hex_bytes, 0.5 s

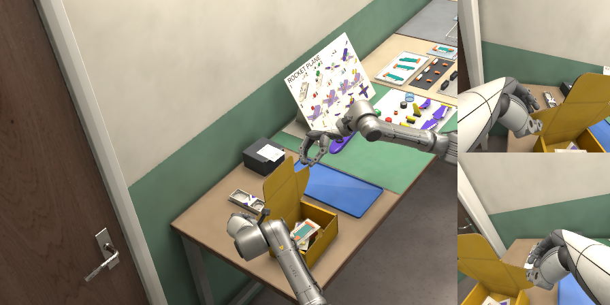R 85 1210 1434, -48 67 -57, -76 0 65, 11, tips 17 39 132, 24 65 134, 6 67 135, -11 70 131. L -100 1227 1199, 43 67 60, 82 0 -57, 21, tips 16 -32 135, 25 -69 135, 6 -70 135, -11 -70 131. Base. Camera 2218, -9 62 78, 99 15 0

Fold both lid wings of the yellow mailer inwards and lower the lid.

7FE806910806803806CBE8008008008008008008008008008008008007FC7FF7FE800800800CB9800800800800800800800800800800800800800800800
